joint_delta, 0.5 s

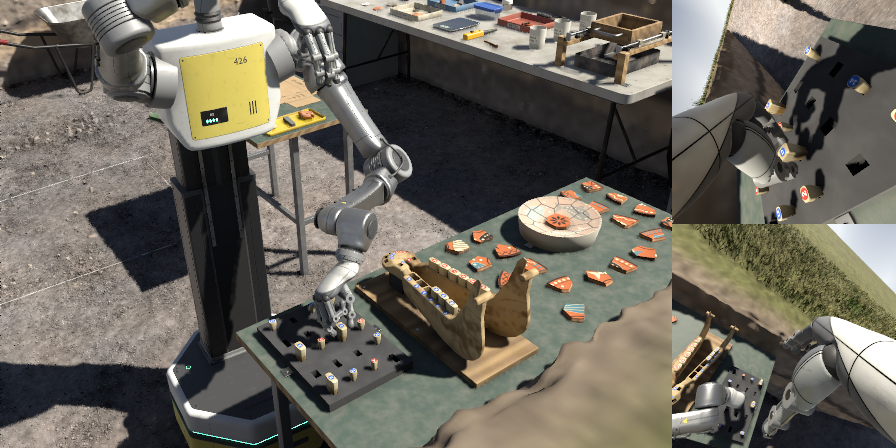R joints 117 38 -62 89 -96 101 -105, 529 55 604, 0 0 -100, 100 0 0, 104, tips 9 -10 133, 25 112 135, 7 113 135, -11 113 131. L joints 31 25 -49 99 37 -54 -34, 627 25 34, 42 4 -91, -10 100 0, 16, tips 15 -28 134, 17 -73 136, 7 -47 80, -11 -43 71. Torso joints 811. Base. Camera 1727 -537 1055, -76 39 -52, 48 88 -5

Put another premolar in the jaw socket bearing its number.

L500500500500500500500489t500494500i500508500m500500500r500500499 B500500500
